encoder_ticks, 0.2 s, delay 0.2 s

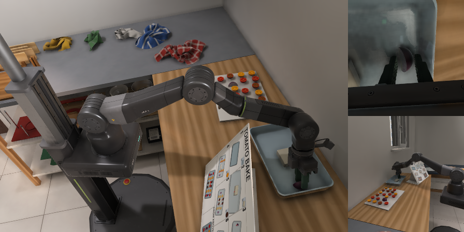R joints 2 78 29 -20 68 -10, 828 -154 27, 9 -33 -94, 24 -91 34, 30. Torso joints 531. Base. Camera 540 -705 938, -17 69 -71, 99 11 -13
2066,2936,2374,1817,2827,1936,30,531,0,0,2048

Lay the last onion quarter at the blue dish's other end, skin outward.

2062,2909,2380,1819,2849,1931,58,531,0,0,2048
